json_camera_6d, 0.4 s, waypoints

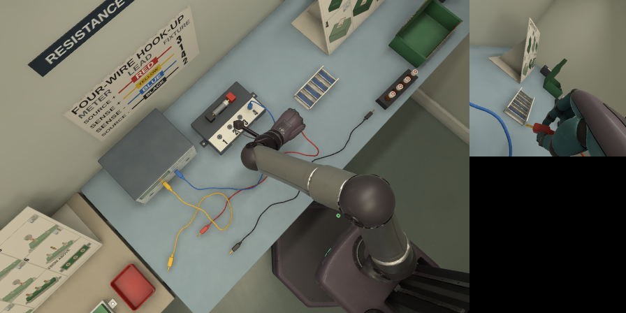R 181 -115 1084, 34 -9 94, 60 -75 -29, 2, tips 17 35 124, 16 60 125, 7 45 63, -10 43 56, -22 41 51. Base. Camera 1160, 0 -22 -98
{"arm": {"position": [0.181, -0.115, 1.084], "rotation": [-0.728, -0.657, 0.197, 0.597, -0.748, -0.291], "gripper": 0.002, "thumb": [0.017, 0.035, 0.124], "index": [0.016, 0.060, 0.125], "middle": [0.007, 0.045, 0.063], "ring": [-0.010, 0.043, 0.056], "little": [-0.022, 0.041, 0.051]}, "base": [0.000, 0.000, 0.000]}

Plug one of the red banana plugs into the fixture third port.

{"arm": {"position": [0.121, -0.090, 1.058], "rotation": [-0.889, -0.227, 0.398, 0.140, -0.962, -0.236], "gripper": 0.000, "thumb": [0.017, 0.042, 0.122], "index": [0.017, 0.052, 0.123], "middle": [0.007, 0.045, 0.064], "ring": [-0.010, 0.042, 0.056], "little": [-0.021, 0.041, 0.051]}, "base": [0.000, 0.001, 0.000]}
